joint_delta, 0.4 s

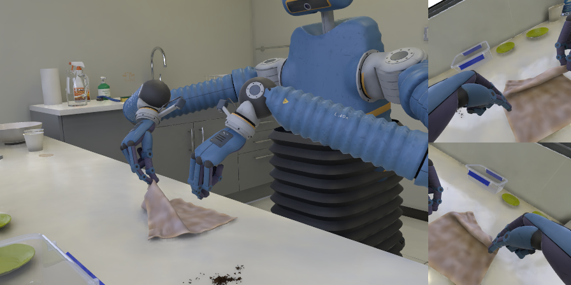R joints 83 44 -72 118 57 -70 74, 697 -48 82, -7 34 -94, 99 12 -4, 0, tips 17 35 144, 16 51 142, 6 37 68, -9 36 58. L joints 69 49 -55 125 50 -82 78, 676 139 81, 0 -34 -94, -99 -10 3, 0, tips 17 -34 144, 15 -49 142, 6 -36 74, -9 -33 63. Torso joints 219. Camera 1171 830 344, -60 -78 -18, -79 61 -5

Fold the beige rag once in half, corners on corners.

Rt501537491i504468481m501500499r500499500 L509483498427584572335515t499517500i500484501m499501505r501501507
